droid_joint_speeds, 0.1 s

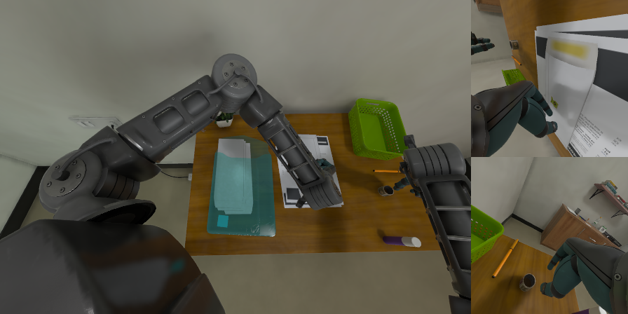R joints 84 18 -87 65 -138 93 -85, 710 -172 99, 5 -8 -100, 65 -76 9, 18, tips 14 24 124, 15 70 126, 6 44 74, -10 40 66. L joints 94 14 -116 99 -140 86 -149, 566 80 39, 34 79 -51, -76 56 34, 5, tips 15 -32 124, 15 -62 126, 6 -43 74, -10 -40 66. Torso joints 196. Base. Camera 195 49 598, 24 34 -91, 81 -58 0

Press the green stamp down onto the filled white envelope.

[0.00, 0.00, 0.00, 0.00, 0.00, 0.00, 0.00, 0.81, 0.000, 0.000, 0.000, 0.000, 0.000, 0.000, 0.000, 0.000, 0.000, 0.000, 0.000, 0.000, -0.02, -0.08, 0.02, -0.12, 0.03, -0.02, -0.04, 0.94, 0.000, 0.000, 0.000, 0.000, 0.000, 0.000, 0.000, 0.000, 0.000, 0.000, 0.000, 0.000, 0.000, 0.000, 0.000, 0.00]
